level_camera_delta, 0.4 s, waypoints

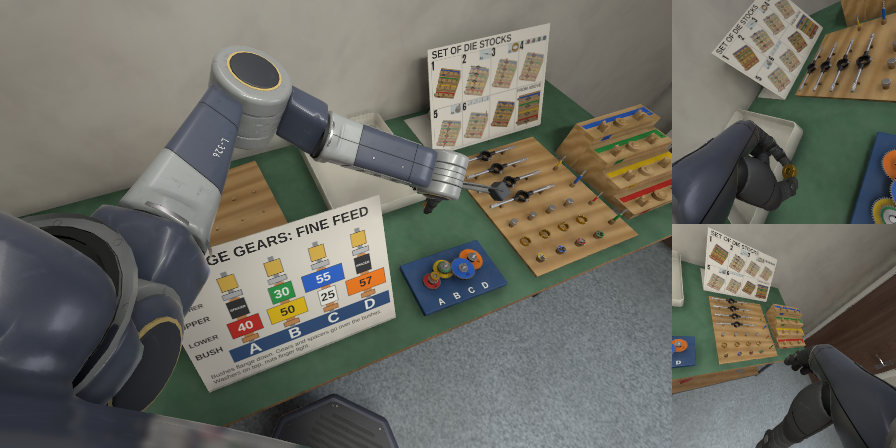R 526 287 133, 0 100 0, 40 0 92, 96, tips 15 -12 123, 21 106 124, 4 106 125, -13 107 122, -28 104 102. L 205 581 451, -1 100 0, -26 0 -96, 7, tips 16 -32 124, 16 -61 126, 6 -45 63, -10 -42 56, -22 -41 51. Base. Head 24 56. Camera 737, 0 83 56, 100 0 0

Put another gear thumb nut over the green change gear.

R500499501500500500500 L540536424500508499493t501489497i501511497m500500500r499500500l501501501 B500500500
